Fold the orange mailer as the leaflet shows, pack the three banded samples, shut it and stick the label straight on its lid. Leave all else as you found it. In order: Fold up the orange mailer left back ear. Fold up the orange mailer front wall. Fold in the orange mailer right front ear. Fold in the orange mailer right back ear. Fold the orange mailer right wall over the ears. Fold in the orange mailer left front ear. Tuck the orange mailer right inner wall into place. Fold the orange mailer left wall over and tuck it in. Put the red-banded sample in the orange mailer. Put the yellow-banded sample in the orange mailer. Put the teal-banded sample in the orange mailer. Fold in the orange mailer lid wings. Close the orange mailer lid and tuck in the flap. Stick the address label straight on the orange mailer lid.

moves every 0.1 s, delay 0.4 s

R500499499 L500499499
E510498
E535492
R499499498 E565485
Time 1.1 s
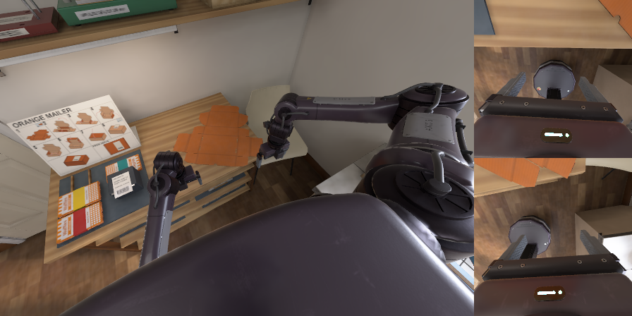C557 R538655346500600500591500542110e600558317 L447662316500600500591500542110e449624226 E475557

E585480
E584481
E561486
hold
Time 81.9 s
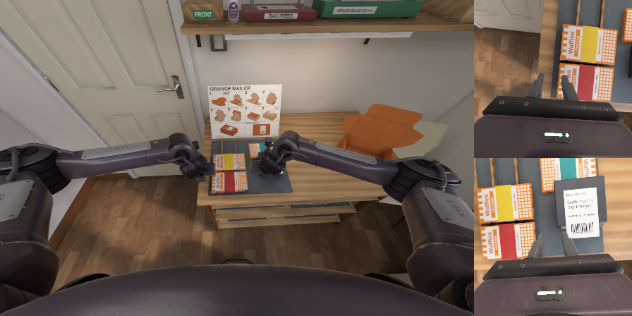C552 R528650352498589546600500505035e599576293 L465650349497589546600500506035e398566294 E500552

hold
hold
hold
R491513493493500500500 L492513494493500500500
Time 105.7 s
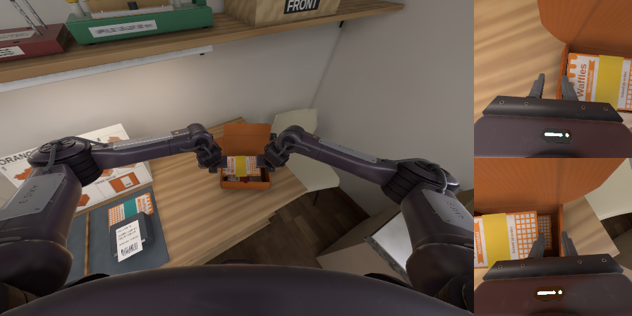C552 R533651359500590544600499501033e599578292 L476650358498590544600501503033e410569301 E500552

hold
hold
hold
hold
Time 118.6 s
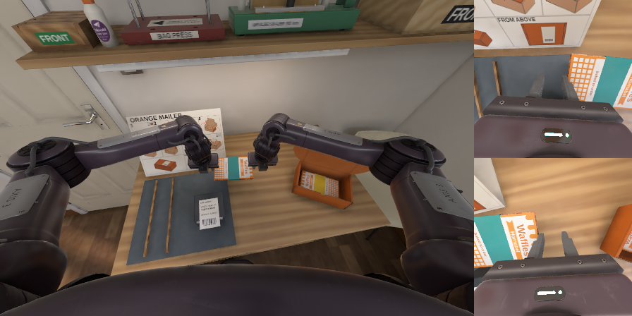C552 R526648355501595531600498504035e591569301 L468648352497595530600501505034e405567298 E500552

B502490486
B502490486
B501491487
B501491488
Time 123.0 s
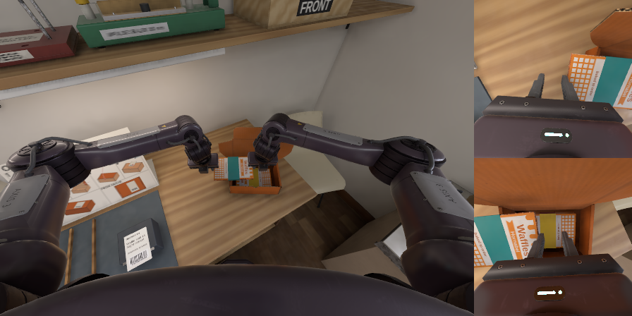C552 R526647355501595531600498504035e590569301 L468648352497595531600502505035e405567298 E500552

B508482473
B506486480
hold
hold
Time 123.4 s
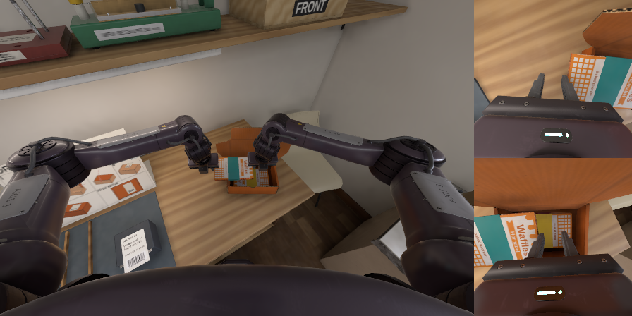C551 R526647355501595531600497504035e593569302 L469648353498595531600501505034e408567299 E500552

hold
hold
hold
hold
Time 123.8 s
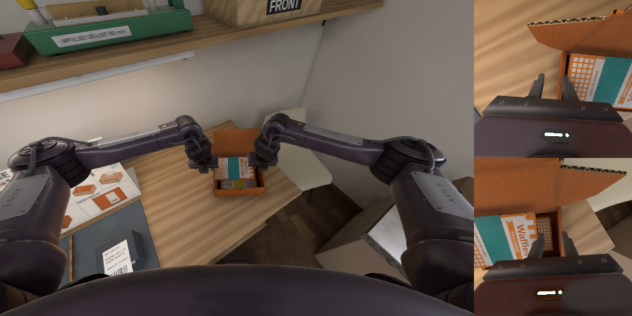C552 R525648354500595531600499504035e588569301 L467647352496595530600502505035e403567298 E500552

hold
hold
hold
hold
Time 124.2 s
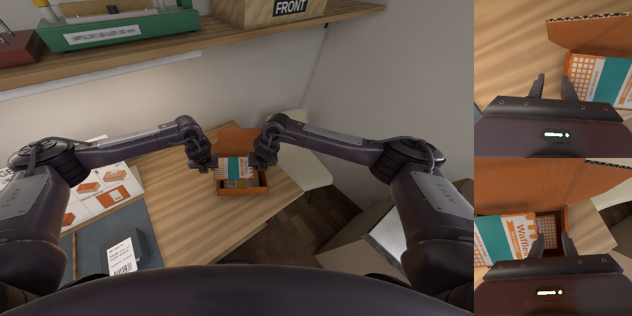C552 R526647355501595531600498504035e591569302 L468648352497595531600501505034e406567299 E500552

hold
hold
R497499498499499502500 L509499499499501498500
R510506498491499501500 L522505498491501498500
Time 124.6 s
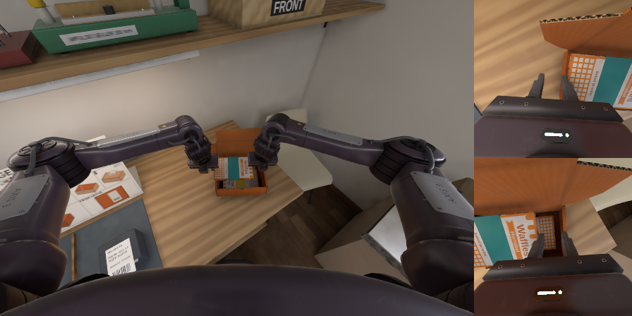C552 R526647355501595531600498504035e591569302 L468648352497595531600501505034e406567299 E500552

R522512497483499501500e497491504 L534511497484500497500e541497522
R516513498487499502500e496492504 L528512499488500498500e534496517
R503512499 L514512500496501498500e515502506
R494517497 L506518497
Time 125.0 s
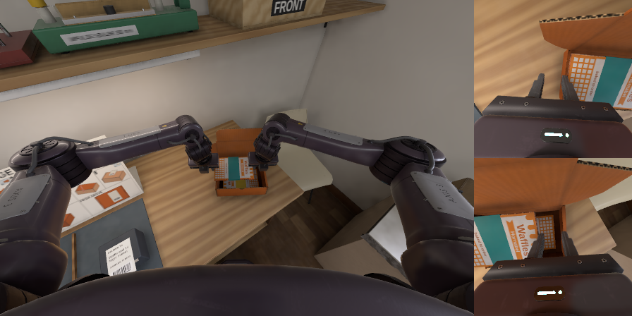C551 R529649355501597525600497504035e591569302 L471649352497597525600501505035e410568301 E500552

R491522497 L503523497
R491526498 L503526498
R493526499 L505525499
R494519499 L506518500
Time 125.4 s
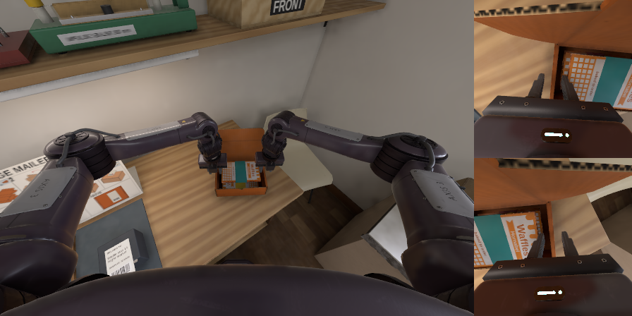C552 R533656354501599514600498505035e589568302 L476656351497599514600502505035e417568304 E500552

R495510499 L505510499
R500504498 L501503498
R504500498 L496499498
R505498499
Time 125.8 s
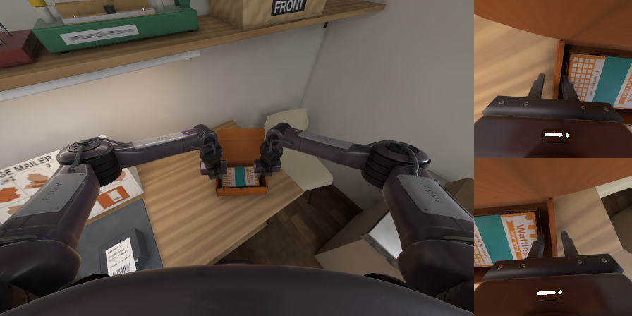C552 R533667354501599514600498505035e587573301 L476667352498599514600502505035e419573303 E500552

R504499500
hold
hold
hold
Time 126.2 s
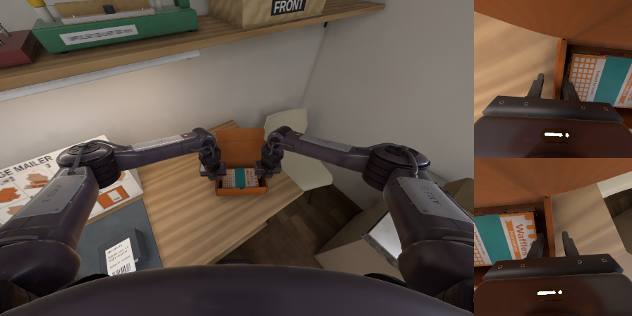C552 R535668355500599514600500505037e589574301 L475668352499599514600500505037e418574303 E500552

hold
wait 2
R500498499
hold
hold
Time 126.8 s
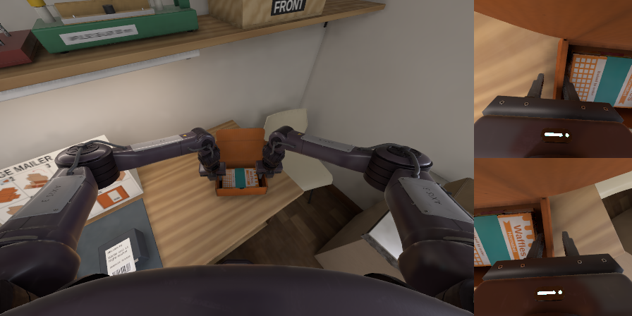C552 R535668355499599514600500505037e589574301 L475668352500599514600500505037e417574303 E500552

hold
R501482498e502490502 L500482499
R501465498e504484503 L500465499
R502459499e506481502 L500459498
R501461498500498500463e504479503 L499461498500502500513
R495460501502486502500e507477501 L497468502504512496500
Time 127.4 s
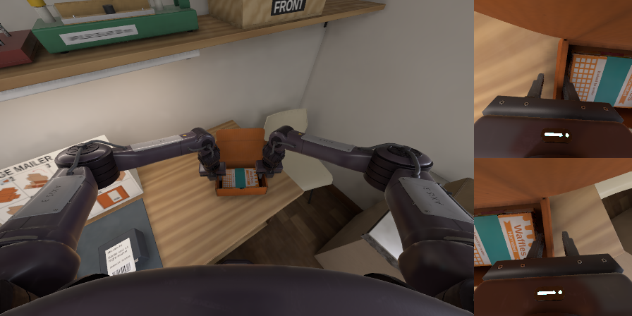C552 R535667354499599514600500505037e590572301 L475668351499599514600500505037e417573303 E500552

R488461503503474504500 L494476504508523493500
R486461504504469505500 L491480504510527491500
R485461503505467505500 L491479504510528490500
R486461502505467505500 L492479503510529491500e470491478
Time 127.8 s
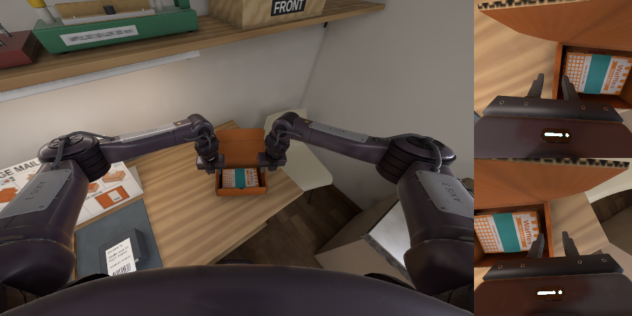C552 R535650355498599515600500510036e594563301 L475651352501599516600498500037e411566302 E500552

R486461503504467505500 L493479503510529491500e474489479
R487461503504467505500e500474500 L493479503510529491500e478494479
R487461502504467505500e497473501 L492479502510528491500e483495482
R487460502505468505500e493479503 L492478502510528491500
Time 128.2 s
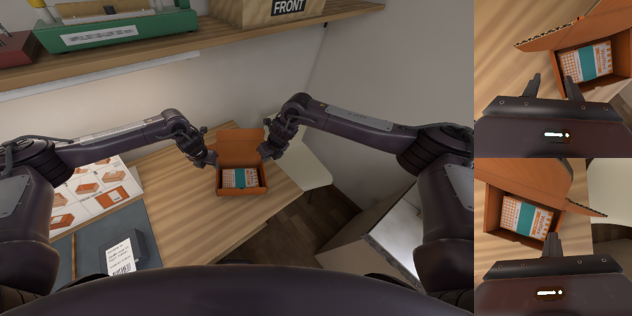C552 R529633356483597517583505555000e599555299 L472641354523594525591488459050e395562292 E500552

R487461501505468505500e490479504 L492478501510529491500
R487463503504468505500e484474506 L492478500510529490500
R486466508504471505500e476474509 L492478502510529490500
R482475519503480503500 L493480507510526492500
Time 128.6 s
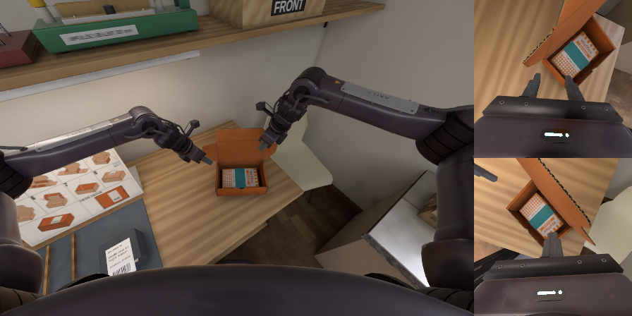C552 R523615358468594511545505589000e598545299 L468632355546586523562487423050e386558283 E500552

R479487529501489502500e453485517 L497484512508521493500
R476496538e439487518 L504490525504513496500
R478499541e433490514 L508496534502505499500
R487499525501500500500 L507498522
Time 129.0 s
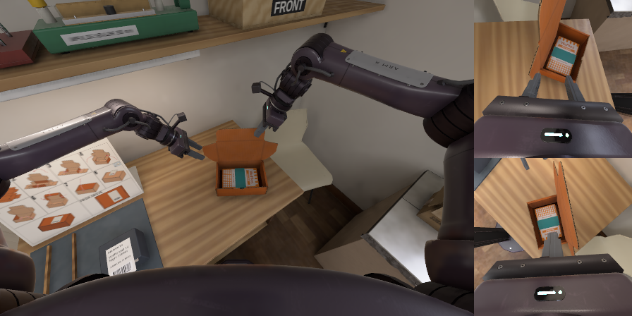C551 R517600362459591500502501600000e589534303 L464622357566575511521495402050e386556283 E500552

R497497506 L503498505
R502498496
L502498496
L501500498500500500500
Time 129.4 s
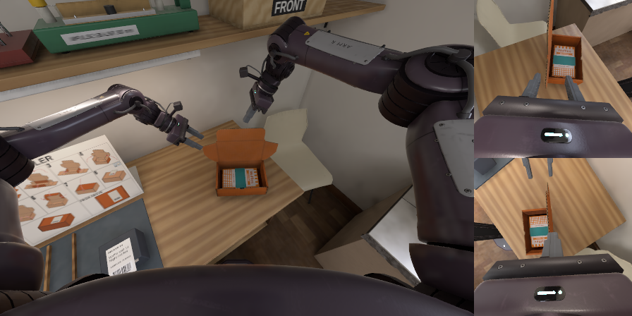C552 R507598377458591497495501600000e566529307 L466619368571570503505500400050e395554292 E500552

L501501500
R501502500
R502502499
R502501497
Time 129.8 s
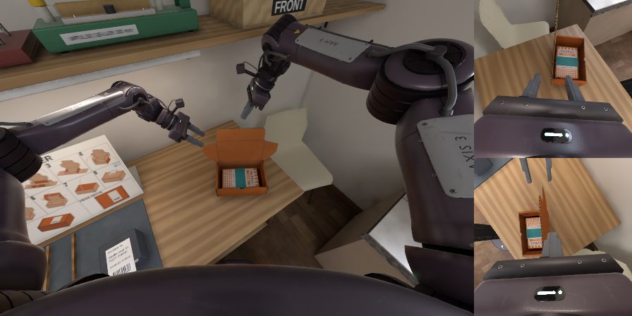C551 R507597378458591498495500600000e566529308 L466618369571571504505501400050e395554293 E500552

hold
R502500497
hold
R501504498 L503502499500500500490
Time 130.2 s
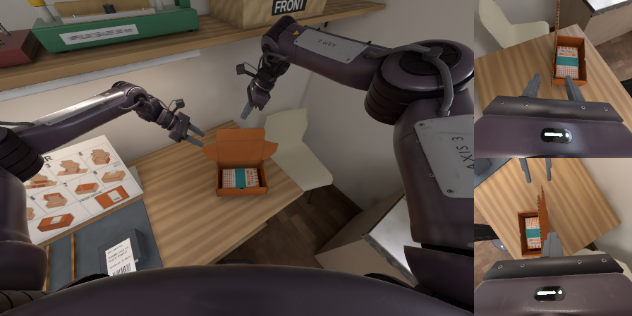C552 R507598379458591498495500600000e566530307 L466619369571570504505500400050e395554292 E500552

R501520498 L517514500
R502535498 L532527500
R502526498 L540533501
R502508498 L537530501
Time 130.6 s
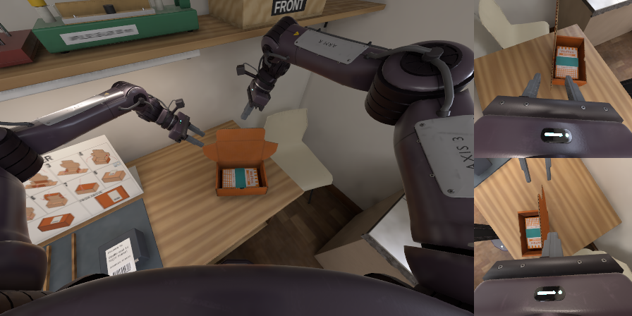C552 R507598379458591498495500600000e566530308 L466619369571570504505500400050e395554293 E500552

L522517499
L506504498
hold
L499499498500500500460
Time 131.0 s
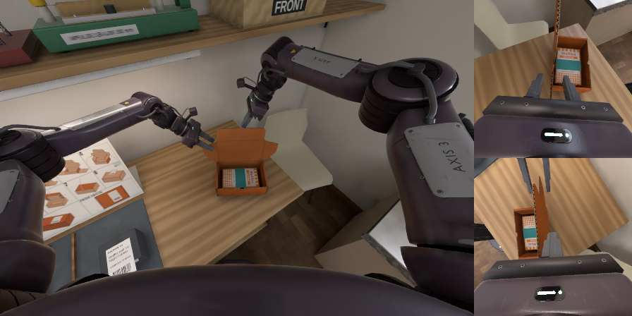C552 R507609378458591497495500600000e567535309 L480631369571570503505500400040e403561298 E500552

hold
hold
R501500498
hold
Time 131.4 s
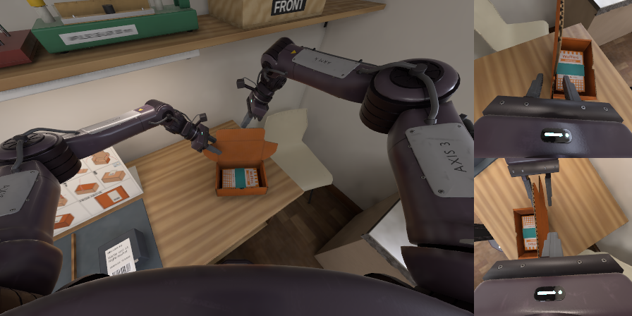C552 R507609379458591498495500600000e568535309 L483634370571570504505500400040e404562298 E500552

hold
hold
hold
hold
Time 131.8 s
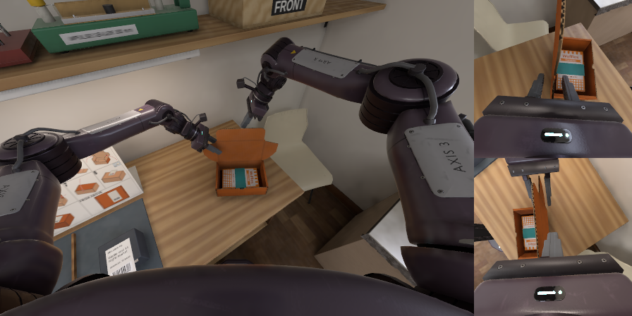C552 R507609379458591498495500600000e567535309 L483634369571570503505500400021e404562298 E500552

hold
R501500495
R502502481
R503504467
R503507466
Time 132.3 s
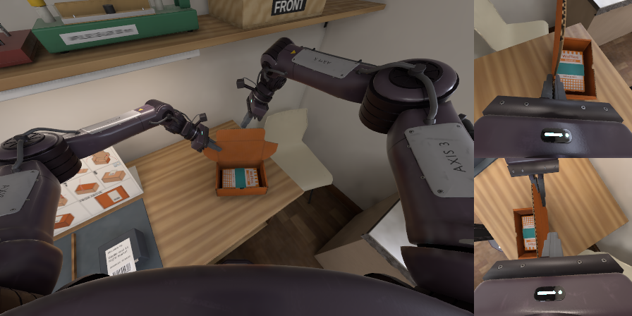C552 R507609379458591498495500600000e567535309 L483634370571570503505500400002e404562298 E500552

R502512471
R502520475
R502526478
R502529482
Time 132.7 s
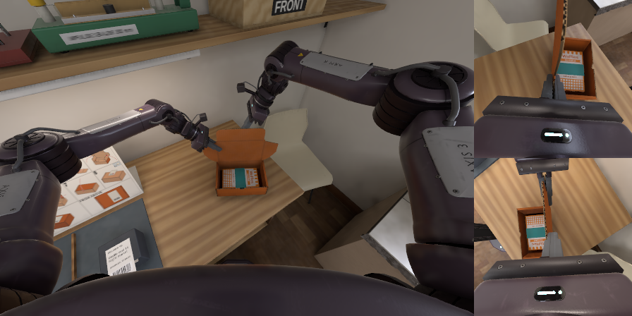C552 R507610370458591498495499600000e580537306 L483634369571570503504500400003e404562298 E500552

R502528486e504510500
R502526490
R502525496
R501523503
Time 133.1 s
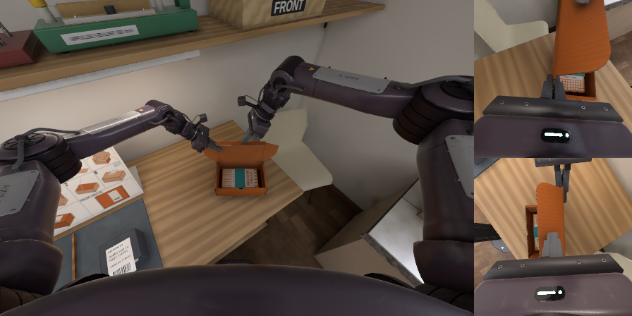C551 R508617361457590499495499600000e587542305 L483634370571570503504501400003e404562299 E500552

R501518507499500499500
R500511505
hold
hold
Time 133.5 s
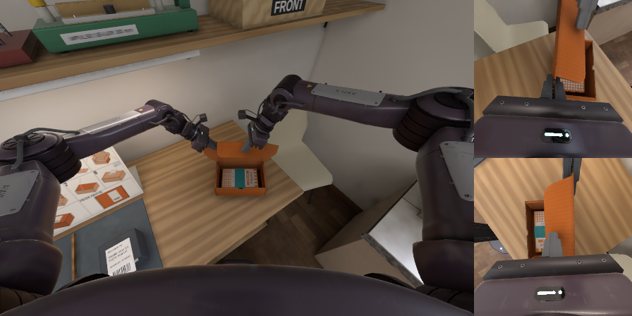C551 R508627359457590499495499600000e586545306 L483634370571570503504501400003e404562299 E500552

hold
hold
hold
hold
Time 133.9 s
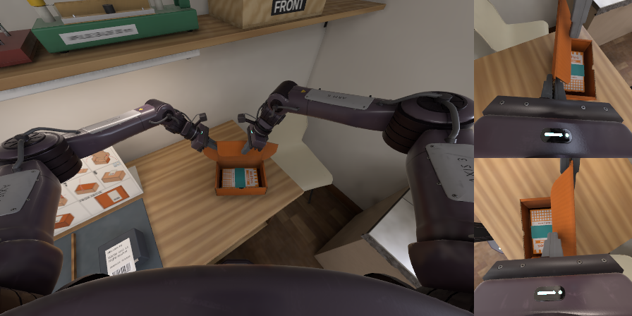C552 R508630361458591498495500600000e585546306 L483634370571570503505500400003e404562298 E500552

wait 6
L501499498
hold
hold
R514498488499500514500
R528493476498500528500
R539490474499500530500
R540487480499500527500
R541484493499500517500
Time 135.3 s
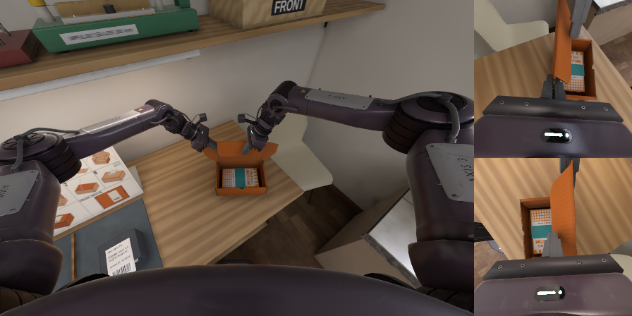C552 R508630360455589498495500600000e591548303 L483634370571570503505500400002e404562298 E500552

R543483506500500507500
R541483516e502486499
R539486521
R528492531
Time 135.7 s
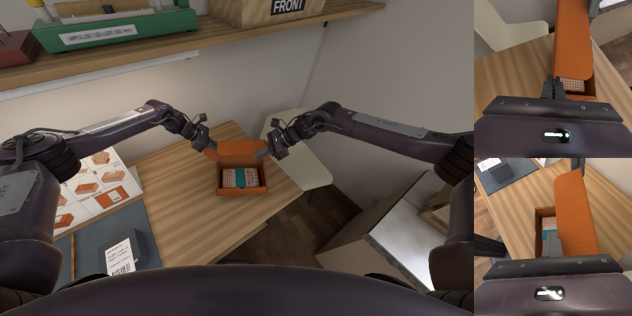C552 R524625351423564496495500600000e612556286 L482633370571571503505500400002e403562299 E500552

R518499541
R510503548
R505508546e444505540
R495527526e455519526
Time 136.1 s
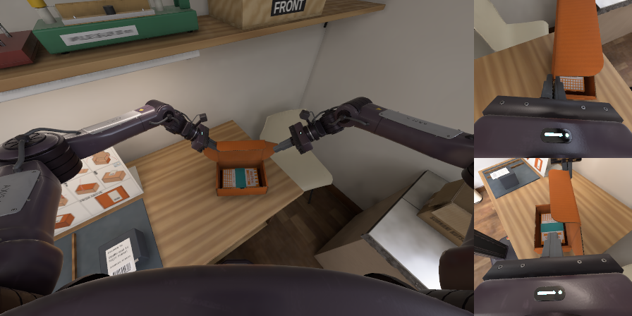C552 R542619360421561497496499600000e612551288 L483634370571570503505500400002e404563299 E500552

R487544503500500499520e474528513 L500499498
R490538486
R495519479501501500540
R494507481
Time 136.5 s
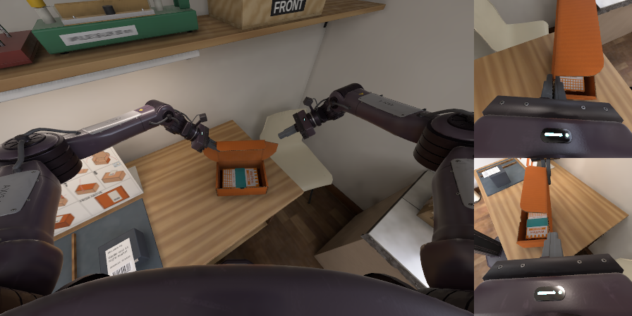C552 R546622379421561496495500600000e593554302 L483634369571570503505500400002e404562298 E500552

R489502485500500500540
R482501488499499500529
R476501490499500500509
R473500491500500500500
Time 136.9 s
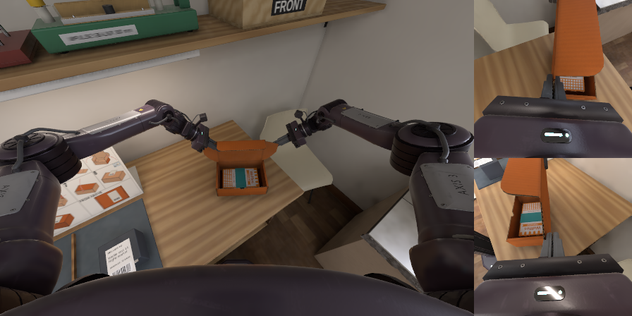C552 R543635374421562497495499600016e597559299 L483634369571570503504500400002e404562298 E500552

R472499492500500500474
R473499495
R476500498 L502499498500499500521
R485499500
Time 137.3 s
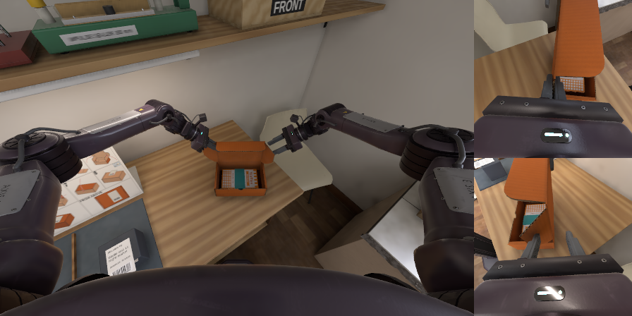C552 R535636370422562496495500600052e599560298 L483634369571570503504500400003e404562299 E500552

hold
hold
hold
hold
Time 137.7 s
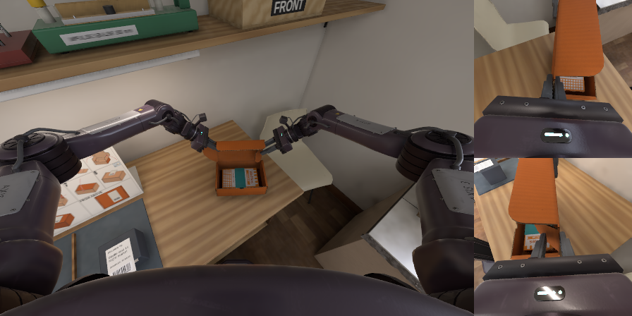C552 R526636369422562496495500600026e597561299 L483634370571570504505500400002e404563298 E500552

hold
hold
hold
hold
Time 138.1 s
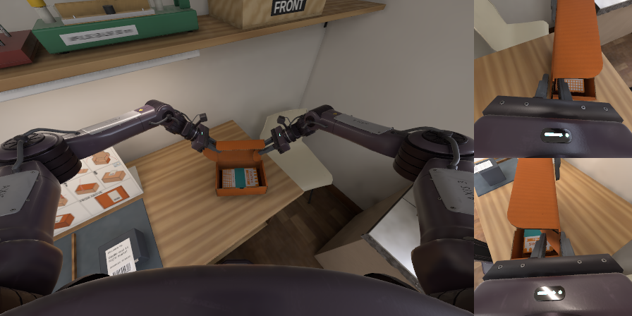C552 R525636369422562496495500600026e597561299 L483634369571570504505500400023e404563298 E500552

L496497499
L480485498
R499499499501500500490 L463473497
R499499502501500500490 L456467496
R499499505500500500490 L458470497500501500476
R499499505 L470487511
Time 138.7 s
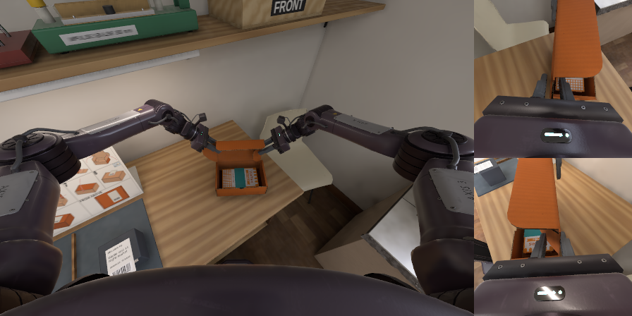C552 R525636369421562496495500600026e597561299 L479631369571571504505500400024e401561297 E500552

R500499503500501500490 L484508523
R501500501500501500491 L500532515
R502500500500500500491 L508545501
R502499498500500500483 L506531495
